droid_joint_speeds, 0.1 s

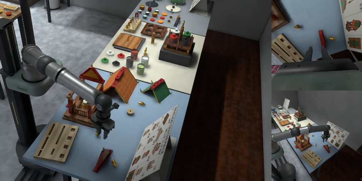R joints 46 62 46 48 -40 82 -85, 647 -333 1032, -1 1 -100, 95 -30 -1, 30. Torso joints 575. Base. Camera 990 -1183 2149, -17 73 -66, 95 31 10

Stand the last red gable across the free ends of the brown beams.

[-0.40, 0.60, -0.07, -1.37, -0.12, 0.45, -0.94, 0.73, 0.001, 0.000, 0.000, 0.00]
